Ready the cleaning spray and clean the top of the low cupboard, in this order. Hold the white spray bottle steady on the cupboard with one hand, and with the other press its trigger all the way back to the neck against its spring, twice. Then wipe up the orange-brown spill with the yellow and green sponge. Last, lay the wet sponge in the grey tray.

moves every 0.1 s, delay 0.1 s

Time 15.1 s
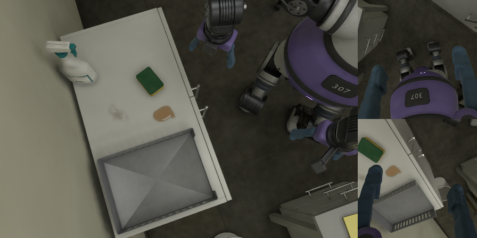C578 R518689337500600500590500456100e514655414 L583689274500600500410500544100e657660259

hold
R500500499
R501502495498502498500
R502505488494505495500e495510497
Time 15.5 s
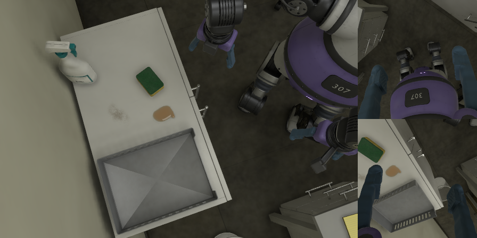C578 R518689336500600500590500456100e514655414 L583689274500600500410500544100e657660259

R503509480491509492500e492517497
R503510473488513489500e491520496
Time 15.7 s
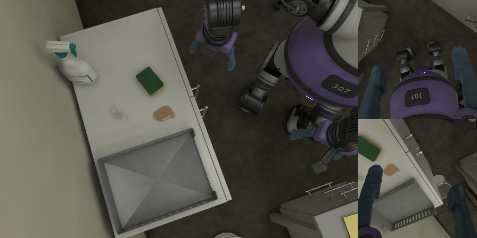C578 R519691333505600494587493451100e512659413 L583689274500600500410500544100e657660259

R503510467485517485500e491525497
R502510463483521480500e491532499
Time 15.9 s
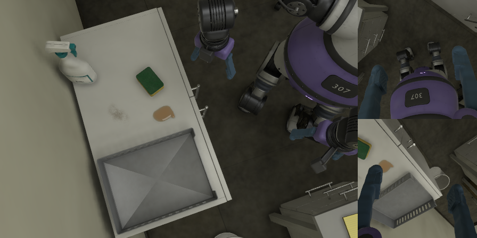C578 R520693326513598484580480443100e510664412 L583689274500600500410500544100e657660259

R498508461482526476500e492539502
R490505461482531472500e494544504
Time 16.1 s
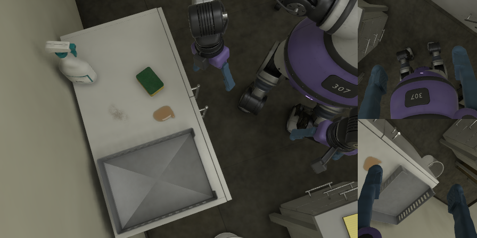C578 R520695318524592468564460435100e509671412 L583689274500600500410500544100e657660259

R481502465482535467500
R469501471482539464500
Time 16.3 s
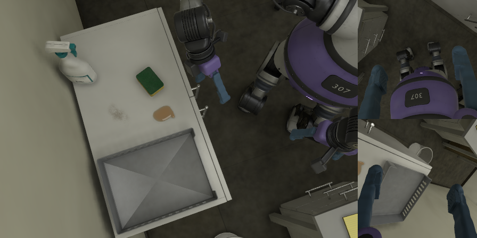C578 R517696310534580450536440429100e508680413 L583689274500600500410500544100e657660259

R455500480482542462500e509547518
R441502493483544460500e515544523
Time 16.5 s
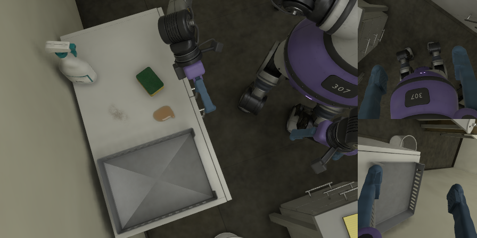C578 R512696305536567435506429430100e509685415 L583689274500600500410500544100e657660259

R429505509484545460500e521538529
R421507526484545461500e525533531
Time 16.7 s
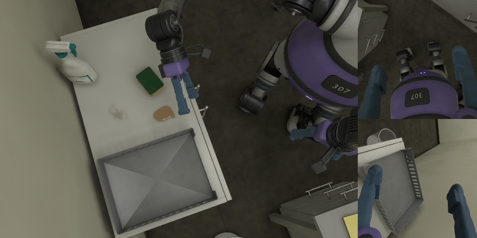C578 R496697303525543413453427450100e514698423 L583689274500600500410500544100e657660259

R417511543483544464500e529527533
R418513558483543468500e531519533
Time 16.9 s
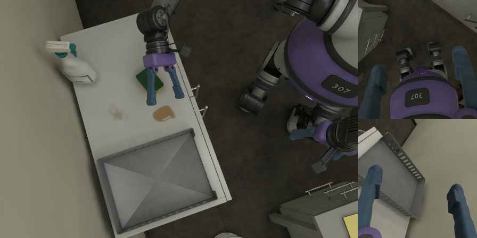C578 R478699310505528404421442479100e520704430 L583689274500600500410500544100e657660259

R424513570484540472500e532512532
R434511576484537477500e531507529
